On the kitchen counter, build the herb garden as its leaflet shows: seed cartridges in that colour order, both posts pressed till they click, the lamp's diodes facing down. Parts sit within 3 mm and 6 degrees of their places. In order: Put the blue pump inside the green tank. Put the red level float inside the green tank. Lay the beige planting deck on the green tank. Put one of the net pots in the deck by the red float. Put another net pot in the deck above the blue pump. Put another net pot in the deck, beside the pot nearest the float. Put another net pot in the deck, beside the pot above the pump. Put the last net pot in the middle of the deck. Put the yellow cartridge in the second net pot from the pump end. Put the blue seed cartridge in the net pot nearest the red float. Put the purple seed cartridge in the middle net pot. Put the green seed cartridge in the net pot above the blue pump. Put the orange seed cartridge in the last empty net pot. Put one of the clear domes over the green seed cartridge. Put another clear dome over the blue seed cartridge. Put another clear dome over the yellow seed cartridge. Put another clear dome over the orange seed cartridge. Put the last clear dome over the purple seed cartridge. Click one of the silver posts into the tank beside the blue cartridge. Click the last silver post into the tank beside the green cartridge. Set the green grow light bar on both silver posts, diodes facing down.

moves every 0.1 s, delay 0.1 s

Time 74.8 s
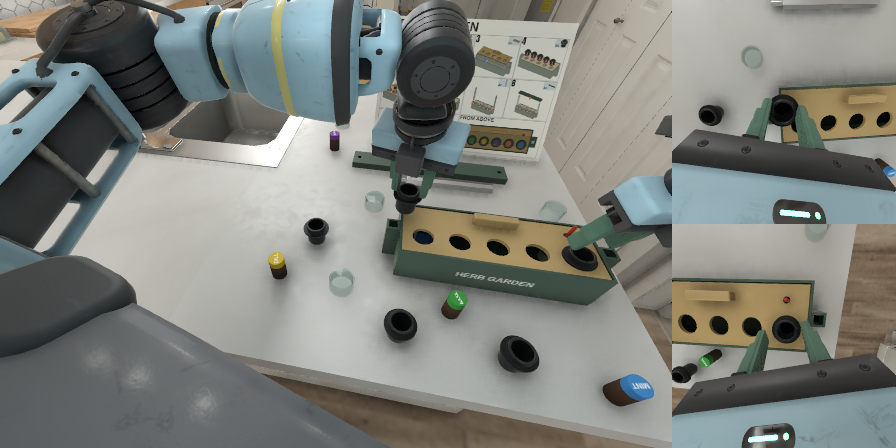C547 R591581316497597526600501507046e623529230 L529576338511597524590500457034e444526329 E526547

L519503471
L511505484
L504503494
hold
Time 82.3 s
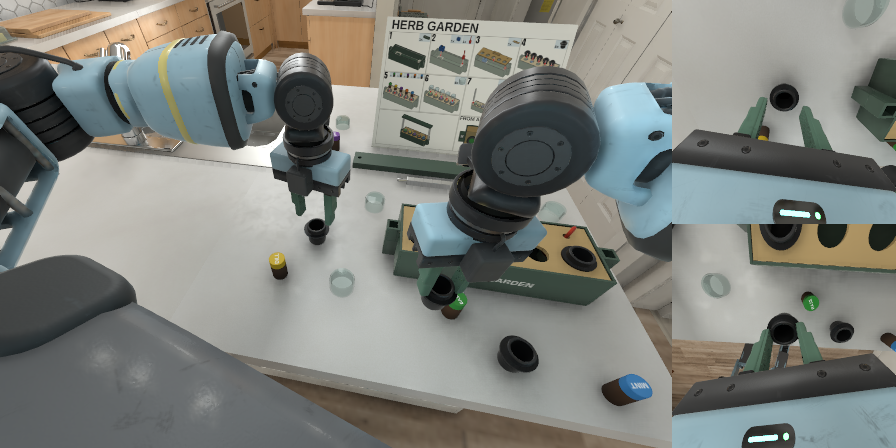C547 R534580299499600501600501509034e600521256 L488592340500600500591500459046e412536327 E526547

R550493522
R551494522e514501487
R551495523e511501489
R551495523501501499500e508503493
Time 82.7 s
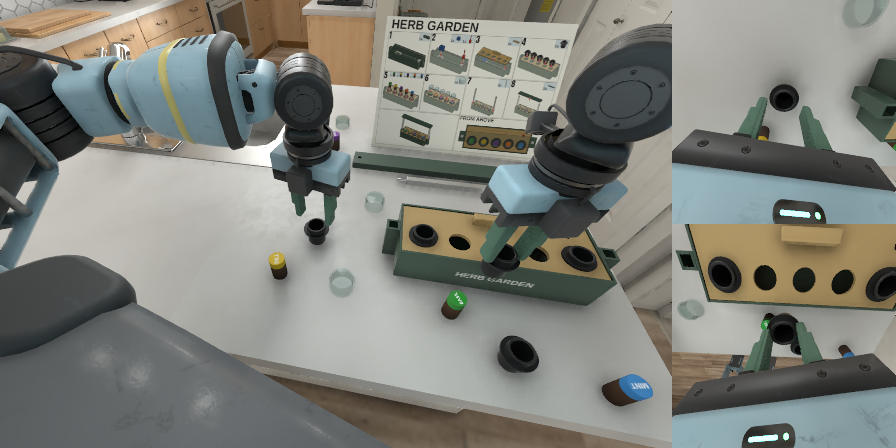C547 R556576308499600500600501509034e608522249 L488592340500600500591500459046e412536327 E526547

R545499519e506503495
R533505514
R518505508
R507503503500501500500
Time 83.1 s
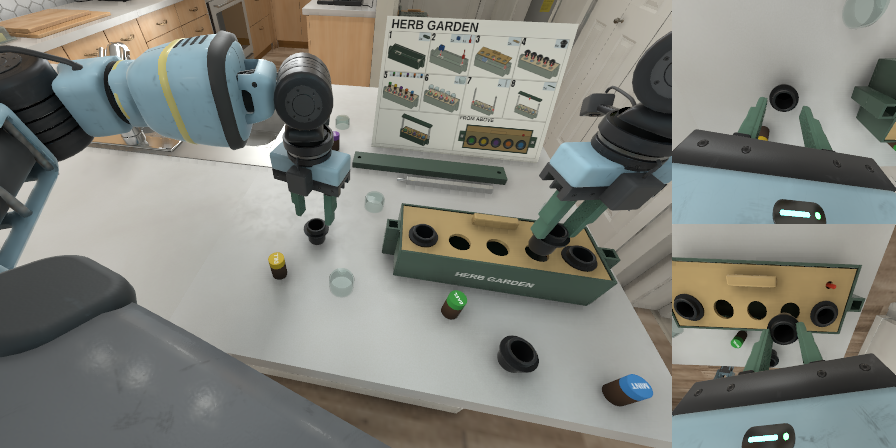C547 R575576316499600500600501508034e610524247 L488592340500600500591500459046e412536327 E526547

hold
hold
hold
hold
R499505500 L500502500500500500516
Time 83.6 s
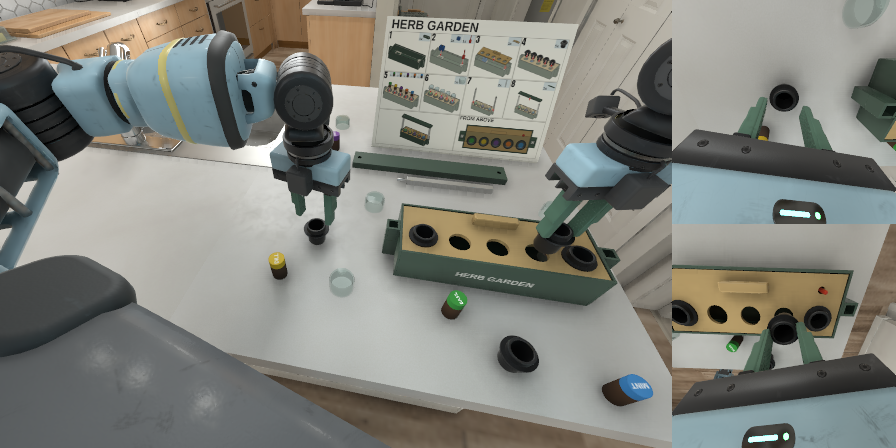C547 R577577317499600500600501507034e611524247 L488592340500600500591500459046e412536327 E526547

R499511501 L500503500
R500512501500500499500 L500505500
R500510500 L500507500500501500500
R499510500 L500508500
